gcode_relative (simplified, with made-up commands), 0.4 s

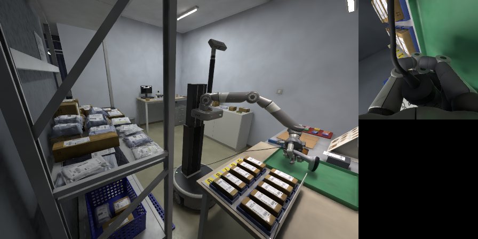R 777 79 934, 24 -82 -53, 28 58 -77, 0, tips 0 29 121, 30 -25 119, 0 22 178, -30 28 125. Base. Camera 946 -974 1434, -77 56 -31, 58 82 3

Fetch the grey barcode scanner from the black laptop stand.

G91 G1 X-1.2 Y0.8 Z-7.3 A1.0 B2.2 C0.2 S0.0
M100 (thumb) 0.0 -1.6 3.3
M100 (index) 0.0 0.9 1.0
M100 (middle) 0.0 4.5 0.7
M100 (ring) 0.0 1.8 0.4
